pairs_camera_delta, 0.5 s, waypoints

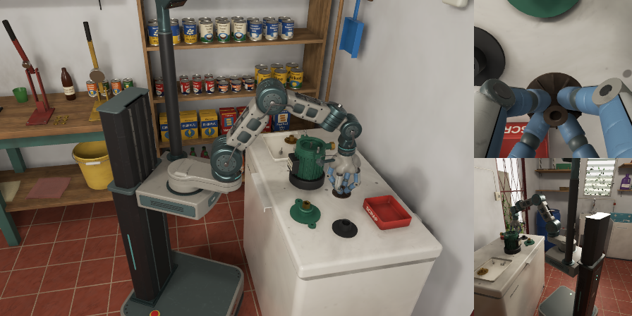R 395 112 1361, 7 84 55, 56 -48 67, 17, tips 0 -16 156, 19 0 157, 0 20 157, -16 0 157. Base. Camera 927, 1 -84 -54

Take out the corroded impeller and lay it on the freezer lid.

position x=+7 y=+61 z=+24 rotation rx=+0.1 ry=-2.6 rz=+4.0 grip=-15 thumb thumb_x=+0 thumb_y=+15 thumb_z=-8 index index_x=-30 index_y=+1 index_z=-18 middle middle_x=+1 middle_y=-28 middle_z=-18 ring ring_x=+28 ring_y=+1 ring_z=-17 | base forward=+0 left=+0 turn_left=+0.0
